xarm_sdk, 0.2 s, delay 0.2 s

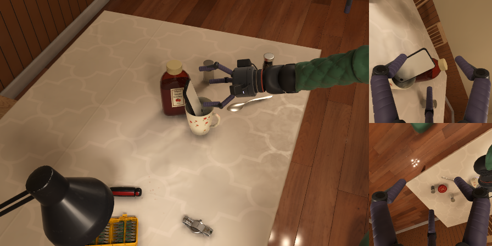R 553 -189 382, 0 0 -100, 0 100 0, 102. L 880 41 189, 96 16 -23, 22 3 97, 102. Camera 566 884 973, 29 -63 -72, -93 -37 -5
right.set_servo_cartesian([552.7, -189.4, 381.8, 179.9, -0.2, -180.0])
right.set_gripper_position(849)
left.set_servo_cartesian([879.6, 40.9, 189.1, 103.0, -0.5, 99.5])
left.set_gripper_position(850)

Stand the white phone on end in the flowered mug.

right.set_servo_cartesian([552.9, -189.3, 381.7, 180.0, 0.0, -180.0])
left.set_servo_cartesian([823.1, 32.0, 211.1, 103.2, -0.5, 99.7])
